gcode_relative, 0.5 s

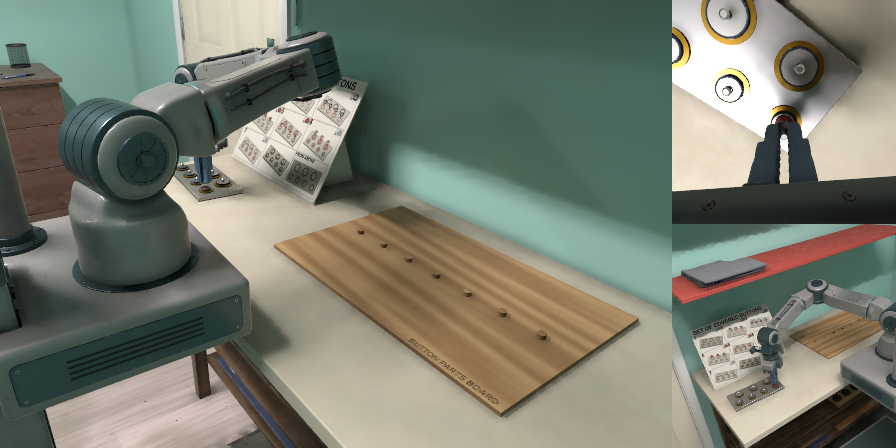R 333 458 48, 1 1 -100, 61 -79 0, 7. Base. Camera -82 -683 484, 52 74 -43, 83 -56 2

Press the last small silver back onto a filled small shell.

G91 G1 X-0.3 Y1.3 Z-16.5 A0.0 B0.0 C0.0 S0.0
